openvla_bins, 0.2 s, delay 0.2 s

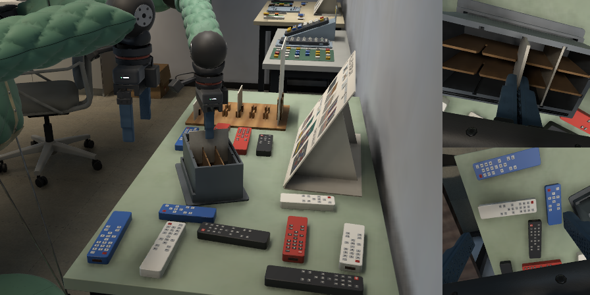R -160 -46 1014, 0 92 39, 12 -39 91, 110. L -30 -36 1313, 0 92 39, -20 -39 90, 2. Base. Camera 617, 0 -92 -39

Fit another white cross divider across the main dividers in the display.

128 128 128 128 128 128 255 128 141 133 128 128 128 0 128 128 128
